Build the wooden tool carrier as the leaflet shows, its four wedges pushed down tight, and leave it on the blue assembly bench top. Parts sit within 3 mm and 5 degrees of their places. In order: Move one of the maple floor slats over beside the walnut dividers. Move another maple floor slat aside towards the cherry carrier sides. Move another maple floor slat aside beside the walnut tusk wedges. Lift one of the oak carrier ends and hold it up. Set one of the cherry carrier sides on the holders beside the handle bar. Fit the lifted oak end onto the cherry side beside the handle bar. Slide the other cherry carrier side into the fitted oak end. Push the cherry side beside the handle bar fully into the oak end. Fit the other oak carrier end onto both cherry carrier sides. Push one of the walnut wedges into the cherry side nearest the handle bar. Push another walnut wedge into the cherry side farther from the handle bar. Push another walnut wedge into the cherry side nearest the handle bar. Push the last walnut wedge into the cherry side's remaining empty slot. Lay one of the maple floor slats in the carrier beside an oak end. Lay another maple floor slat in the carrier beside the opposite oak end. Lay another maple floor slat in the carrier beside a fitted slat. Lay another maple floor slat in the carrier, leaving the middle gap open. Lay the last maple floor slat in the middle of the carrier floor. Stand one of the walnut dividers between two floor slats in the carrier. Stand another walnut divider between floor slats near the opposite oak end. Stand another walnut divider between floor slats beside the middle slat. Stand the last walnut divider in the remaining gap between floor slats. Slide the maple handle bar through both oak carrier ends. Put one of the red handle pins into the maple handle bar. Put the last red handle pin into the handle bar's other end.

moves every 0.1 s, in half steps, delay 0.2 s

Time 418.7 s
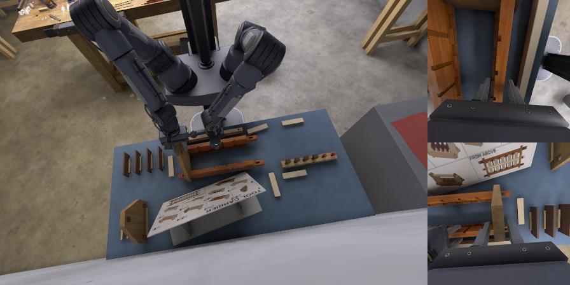C565 R443699331503598480401500485038e415577377 L480725349500600500485500599038e525605363

R490402492 L583436510500480500500
R478416460 L616458512500472500500e590458556
R462440423 L630468511500466500500e592466562
R446472398 L632472509500464500500
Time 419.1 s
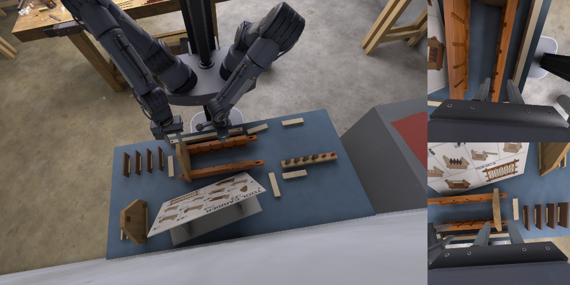C565 R441678329503598479401500485038e405571392 L495709350500600500472500596038e541592375

R434494391 L631474507500462500500
R426510393 L631474505500462500500
R420520394 L632472502502460500500
R421524398 L630472499501458498500
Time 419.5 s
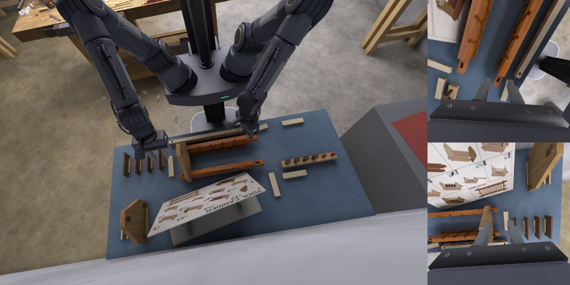C565 R428676307503598480401500485038e404576382 L523703351499600500448500585038e557586390

R421524398 L631472496500456498500
R419524398 L631472498500458500500
R419520398 L632474500500460500500
R425516403 L623478505500464498500
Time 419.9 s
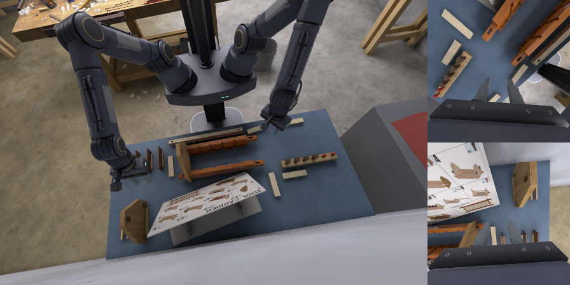C565 R411681286503598480401500485038e400587367 L550698350499600500424499565038e566583403

R433510413 L609484508500470498500
R449504436 L582490508500478500500
R467500459 L556492509500486500500
R482498476 L532496506
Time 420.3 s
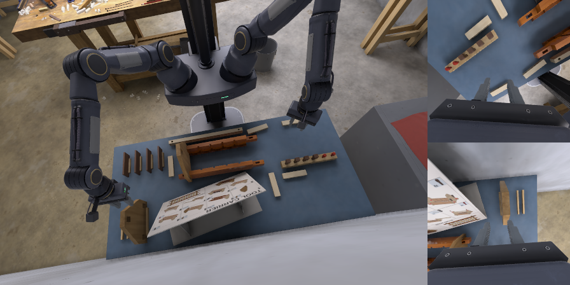C565 R397683269503598480401500484038e398602355 L572695351499600500412499547038e570583409

L511498503500498498500
R498498499
L499498502
hold
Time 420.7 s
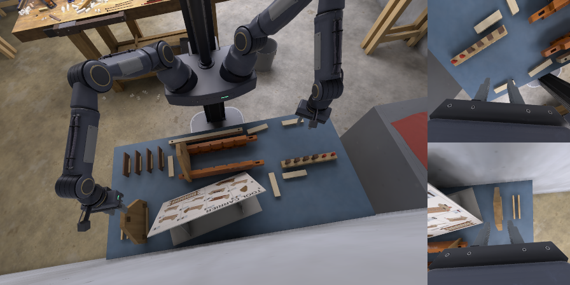C565 R395684265503598480401500485038e398605353 L577694352500600500410500545038e570583410

hold
hold
R499498502 L498500500
hold
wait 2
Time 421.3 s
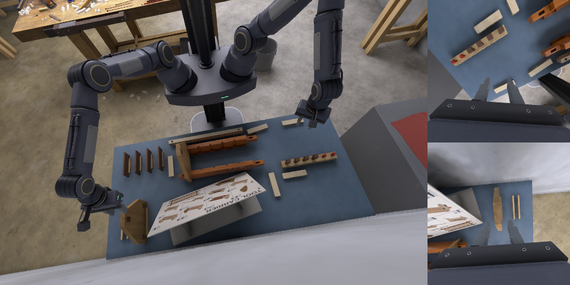C565 R394684265503598480401500485038e398605353 L576694352500600500410500545038e570583410

R500514500
R501532496
R502552493
R503560489498500499500
R503562489
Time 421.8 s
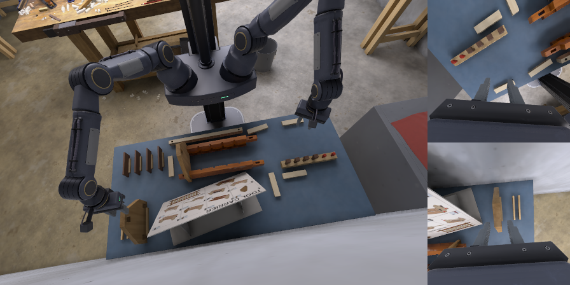C565 R395689264503598480401500485038e398608351 L576694352500600500410500545038e570583410

R504558491
R502544493
R501526496
R500512500
